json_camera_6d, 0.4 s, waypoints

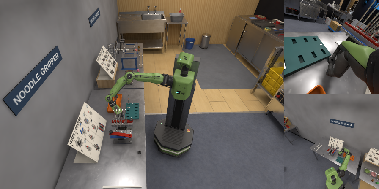R -202 214 1554, 21 72 66, 58 45 -68, 13, tips 18 27 106, 17 65 108, 6 44 68, -10 41 60. Base. Camera 1973, -2 -76 -65
{"arm": {"position": [-0.202, 0.214, 1.554], "rotation": [0.785, -0.528, 0.323, 0.582, 0.450, -0.677], "gripper": 0.013, "thumb": [0.018, 0.027, 0.106], "index": [0.017, 0.065, 0.108], "middle": [0.006, 0.044, 0.068], "ring": [-0.010, 0.041, 0.060]}, "base": [0.000, 0.000, 0.000]}

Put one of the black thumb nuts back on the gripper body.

{"arm": {"position": [-0.240, 0.191, 1.425], "rotation": [0.951, -0.306, 0.049, 0.219, 0.554, -0.803], "gripper": 0.009, "thumb": [0.018, 0.028, 0.106], "index": [0.019, 0.061, 0.106], "middle": [0.006, 0.044, 0.068], "ring": [-0.010, 0.041, 0.060]}, "base": [0.000, 0.000, 0.000]}
